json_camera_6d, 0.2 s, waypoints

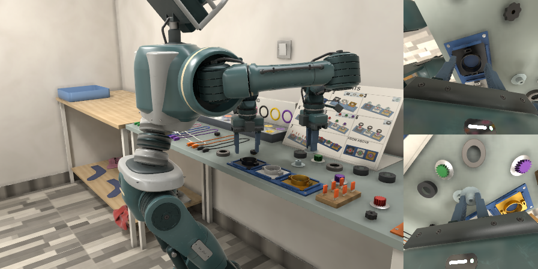R 383 40 1226, 3 96 26, 20 25 -95, 21. L 166 54 1290, 2 96 26, 99 -6 12, 64. Base. Camera 456, -3 -96 -26
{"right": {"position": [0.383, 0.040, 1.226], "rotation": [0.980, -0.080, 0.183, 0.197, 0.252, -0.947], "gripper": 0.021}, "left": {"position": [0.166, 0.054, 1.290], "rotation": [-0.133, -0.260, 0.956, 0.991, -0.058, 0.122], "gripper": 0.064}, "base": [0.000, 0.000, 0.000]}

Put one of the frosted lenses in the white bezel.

{"right": {"position": [0.339, 0.044, 1.212], "rotation": [0.980, -0.079, 0.183, 0.197, 0.252, -0.948], "gripper": 0.015}, "left": {"position": [0.145, 0.030, 1.326], "rotation": [-0.151, -0.258, 0.954, 0.988, -0.063, 0.139], "gripper": 0.035}, "base": [0.000, 0.000, 0.000]}
